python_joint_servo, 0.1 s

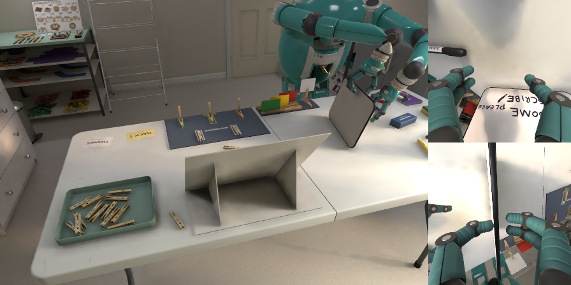R joints 111 21 -80 51 -96 103 -35, 582 -50 931, -1 -34 -94, -5 -94 34, 18, tips 0 -18 129, 12 17 131, -12 17 131. L joints 86 41 -69 67 -75 78 24, 537 74 809, -23 -36 -90, 95 -28 -13, 88, tips 0 53 146, 12 -52 147, -12 -52 147. Torso joints 441. Base. Camera 1624 -708 1451, -82 5 -57, 8 100 -3
right.servo_j([1.930, 0.362, -1.395, 0.892, -1.668, 1.804, -0.605])
right.gripper.move(0.018)
right.move_thumb(0.000, -0.018, 0.129)
right.move_index(0.012, 0.017, 0.131)
right.move_middle(-0.012, 0.017, 0.131)
left.servo_j([1.505, 0.715, -1.208, 1.167, -1.309, 1.355, 0.425])
left.gripper.move(0.088)
left.move_thumb(0.000, 0.053, 0.146)
left.move_index(0.012, -0.052, 0.147)
left.move_middle(-0.012, -0.052, 0.147)
torso.move(0.441)
base.move(0.000, 0.000, 0.000)

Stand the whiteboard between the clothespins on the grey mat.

right.servo_j([1.872, 0.487, -1.313, 1.041, -1.625, 1.700, -0.575])
right.gripper.move(0.013)
right.move_thumb(0.000, -0.015, 0.129)
right.move_index(0.012, 0.012, 0.131)
right.move_middle(-0.012, 0.012, 0.131)
left.servo_j([1.504, 0.715, -1.208, 1.166, -1.309, 1.355, 0.423])
left.move_thumb(0.000, 0.054, 0.145)
